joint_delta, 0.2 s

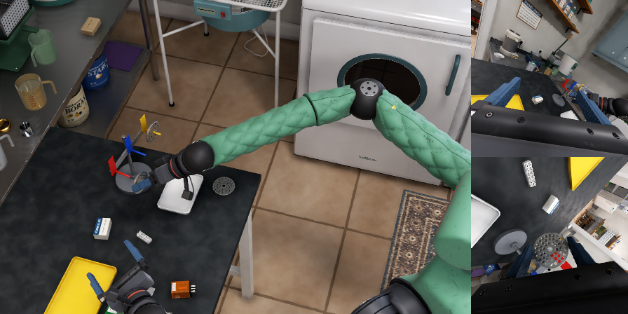R joints 99 -7 -96 75 -113 40 -96, 813 487 160, 45 66 -60, -39 75 53, 69. L joints 6 39 50 128 -120 69 15, 573 691 267, 100 3 -7, 5 -94 33, 110. Torso joints 496. Camera -304 826 1711, 53 -31 -79, -54 -84 -4

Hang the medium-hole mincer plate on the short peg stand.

R499486496460523482434490
